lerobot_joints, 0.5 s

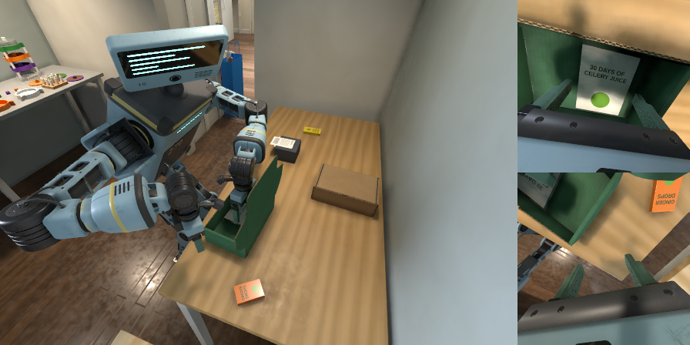R joints 152 76 -116 122 -81 89 -5, 412 -371 142, 0 1 -100, 76 -65 -1, 74. L joints 119 -11 -95 70 -90 84 -103, 468 -143 52, 0 -1 -100, 8 100 -1, 110. Torso joints 352. Base. Camera 739 -681 780, -27 69 -67, 93 37 1
{"right_j1.pos": 151.9, "right_j2.pos": 75.9, "right_j3.pos": -115.8, "right_j4.pos": 122.2, "right_j5.pos": -81.1, "right_j6.pos": 89.4, "right_j7.pos": -4.7, "right_grip.pos": 67, "left_j1.pos": 119.0, "left_j2.pos": -11.4, "left_j3.pos": -95.5, "left_j4.pos": 70.4, "left_j5.pos": -90.3, "left_j6.pos": 84.1, "left_j7.pos": -102.5, "left_grip.pos": 100, "t1.pos": 351.9, "forward.pos": 0.0, "left.pos": 0.0, "turn_left.pos": 0.0}

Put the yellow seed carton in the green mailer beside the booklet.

{"right_j1.pos": 151.8, "right_j2.pos": 75.9, "right_j3.pos": -115.8, "right_j4.pos": 122.2, "right_j5.pos": -81.1, "right_j6.pos": 89.4, "right_j7.pos": -4.8, "right_grip.pos": 67, "left_j1.pos": 125.4, "left_j2.pos": 1.4, "left_j3.pos": -90.2, "left_j4.pos": 84.7, "left_j5.pos": -85.5, "left_j6.pos": 89.7, "left_j7.pos": -88.8, "left_grip.pos": 95, "t1.pos": 351.8, "forward.pos": 0.0, "left.pos": 0.0, "turn_left.pos": 0.0}
